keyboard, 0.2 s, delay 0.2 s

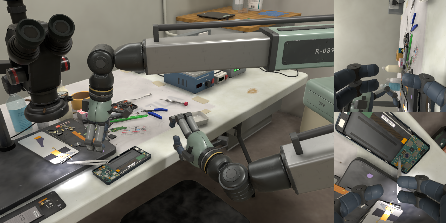R -201 442 659, -17 99 -1, -9 -2 -100, 18, tips 0 -18 129, 12 17 130, -12 17 131. L 6 403 666, -50 0 87, 0 100 0, 30, tips 0 24 130, 12 -23 131, -12 -23 130. Camera 509, -2 46 89, 100 3 0

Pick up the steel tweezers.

R> a1 f4 x1
